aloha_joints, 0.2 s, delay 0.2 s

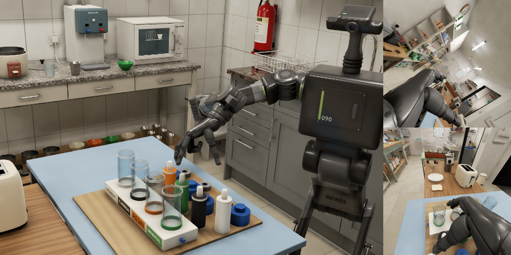R joints 66 50 -50 109 36 -95 106, 565 -284 1064, 41 27 -87, 56 -83 0, 96, tips 15 -12 123, 24 105 124, 6 106 125, -10 40 66, -21 39 60. L joints 28 31 7 116 71 -47 74, 517 219 1236, 31 -94 16, -94 -33 -5, 96, tips 15 12 123, 21 -106 124, 4 -106 125, -13 -107 122, -28 -104 102. Torso joints 316. Base. Camera 1593 293 1610, -81 -47 -35, -52 85 4
[0.497, 0.533, 0.129, 2.020, 1.240, -0.817, 1.299, 1.00, 0.015, 0.012, 0.123, 0.021, -0.106, 0.124, 0.004, -0.106, 0.125, -0.013, -0.107, 0.122, -0.028, -0.104, 0.102, 1.149, 0.865, -0.879, 1.894, 0.621, -1.665, 1.843, 1.00, 0.015, -0.012, 0.123, 0.024, 0.105, 0.124, 0.006, 0.106, 0.125, -0.010, 0.040, 0.066, -0.021, 0.039, 0.060, 0.316, 0.000, 0.000, 0.000]

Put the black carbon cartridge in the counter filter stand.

[0.497, 0.533, 0.129, 2.020, 1.239, -0.817, 1.299, 1.00, 0.015, 0.012, 0.123, 0.021, -0.106, 0.124, 0.004, -0.106, 0.125, -0.013, -0.107, 0.122, -0.028, -0.104, 0.102, 1.143, 0.869, -0.878, 1.906, 0.621, -1.668, 1.849, 0.86, 0.015, -0.001, 0.124, 0.024, 0.091, 0.126, 0.006, 0.095, 0.125, -0.009, 0.040, 0.066, -0.021, 0.039, 0.060, 0.316, 0.000, 0.000, 0.000]
